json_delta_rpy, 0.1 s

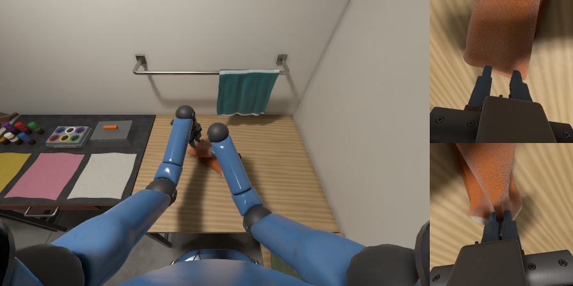R 552 -42 751, 22 -14 -97, 80 -54 26, 8. L 649 103 725, 11 -8 -99, -83 55 -14, 30. Base. Head 0 52. Camera 106 0 1416, 62 0 -79, 0 -100 0

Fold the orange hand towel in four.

{"right": {"position": {"x": 2.2, "y": -1.0, "z": 0.5}, "grip": 0.05}, "base": {"forward": -1.9, "left": 0.6, "turn_left": 0.0}}
